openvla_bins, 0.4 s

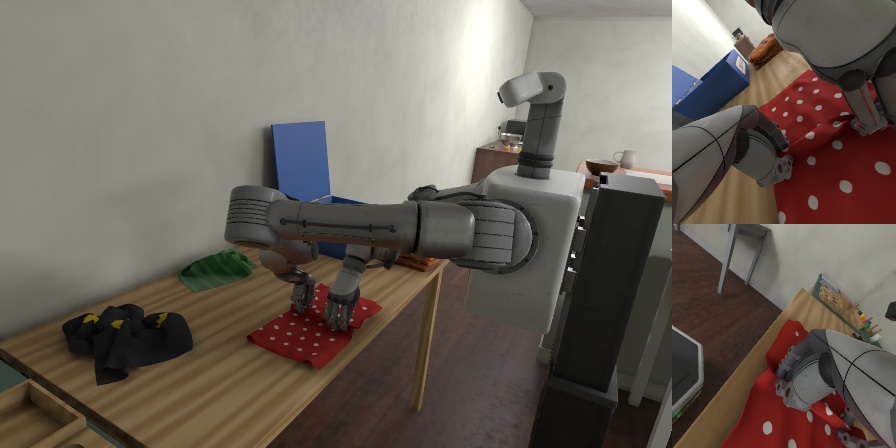R 22 272 1213, -7 95 30, -49 23 -84, 2, tips 18 47 129, 24 64 134, 6 66 133, -11 66 132. L -98 245 1277, -7 95 31, -49 23 -84, 2, tips 18 -47 130, 24 -63 133, 6 -66 134, -11 -67 131. Base. Camera 1426, 7 -95 -31

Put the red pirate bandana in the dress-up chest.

128 128 128 128 128 128 27 127 122 130 129 130 129 128 127 129 128 126 128 128 128 128 128 128 128 25 128 133 130 128 127 129 128 128 129 128 131 128 128 128 128
